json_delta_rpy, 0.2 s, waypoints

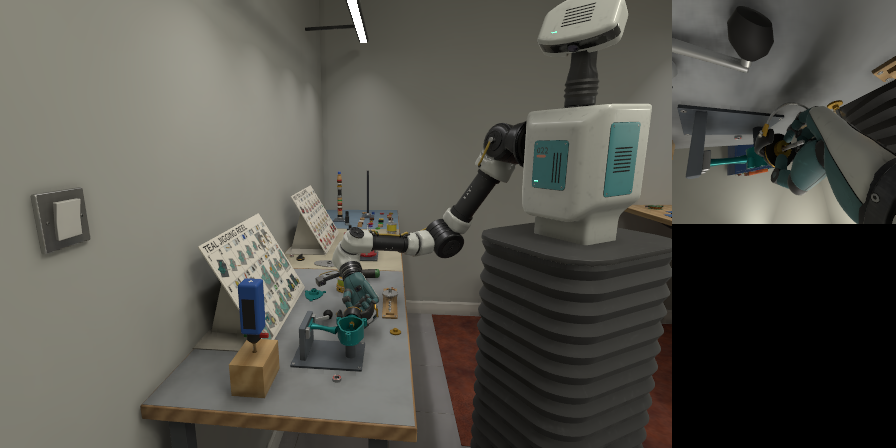R 476 -189 870, 52 86 1, -46 29 -84, 11, tips 17 28 106, 18 64 108, 6 45 62, -10 42 56, -22 42 51. Base. Camera 852 628 1300, -37 -91 -21, -92 38 -2

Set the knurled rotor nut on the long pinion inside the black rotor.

{"arm": {"position": {"x": 0.9, "y": 1.8, "z": 0.2}, "rotation": {"roll": -0.1, "pitch": -0.7, "yaw": -0.5}, "grip": 0.15, "thumb": {"thumb_x": -0.1, "thumb_y": -3.0, "thumb_z": 0.0}, "index": {"index_x": -0.1, "index_y": 2.1, "index_z": 0.0}, "middle": {"middle_x": 0.0, "middle_y": -0.3, "middle_z": 0.9}, "ring": {"ring_x": 0.5, "ring_y": -1.2, "ring_z": 1.2}, "little": {"little_x": 0.7, "little_y": -1.0, "little_z": 0.7}}, "base": {"forward": -0.1, "left": 0.3, "turn_left": 0.0}}
